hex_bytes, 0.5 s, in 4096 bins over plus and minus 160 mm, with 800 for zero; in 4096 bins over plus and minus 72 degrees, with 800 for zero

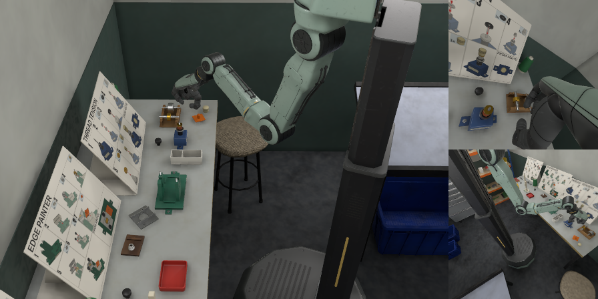R -154 1182 1611, 1 100 1, -82 0 58, 16, tips 22 32 129, 23 81 130, 8 52 89, -13 49 79. Base. Camera 1313, 0 66 75, 100 1 0

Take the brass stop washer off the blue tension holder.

B517737E5800800800DD1800800800800800800800800800800800800800800800
